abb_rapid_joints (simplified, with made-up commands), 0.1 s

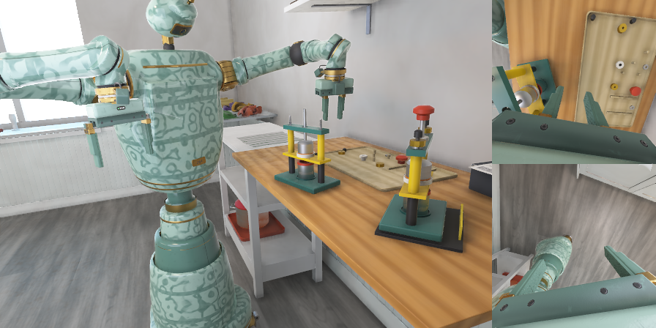R joints 135 81 -119 134 -116 113 -165, 326 -335 1080, 1 0 -100, 0 -100 0, 110. L joints 115 49 -107 92 140 -115 40, 494 312 1080, -9 7 -99, 61 79 0, 40. Torso joints 353. Base. Camera 1011 -641 1241, -67 68 -28, 73 68 -7
T_ROB_R: MoveAbsJ [135.2,80.9,-118.8,134.4,-116.4,112.9,-164.7], v10, fine, tool0;
T_ROB_R: g_MoveTo 110.0;
T_ROB_L: MoveAbsJ [114.9,49.5,-107.2,91.6,140.1,-114.6,40.3], v10, fine, tool0;
T_ROB_L: g_MoveTo 39.5;
Set_torso [352.9];
Set_base [0.0,0.0,0.0];

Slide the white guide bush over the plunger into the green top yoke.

T_ROB_L: MoveAbsJ [108.7,52.4,-105.0,88.0,133.7,-114.2,26.4], v300, fine, tool0;
Set_base [0.1,-0.1,0.0];
